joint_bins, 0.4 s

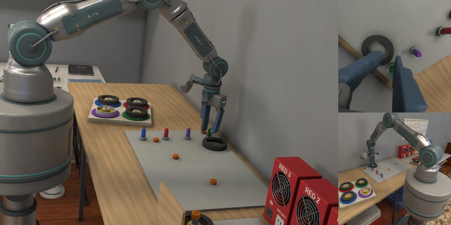R joints -5 58 78 2 44 -31, 685 86 66, 0 1 -100, -57 82 1, 30. Torso joints 269. Base. Camera 40 -1373 676, 30 89 -33, 95 -28 11

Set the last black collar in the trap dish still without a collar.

128 131 127 128 126 128 85 128 128 128 128
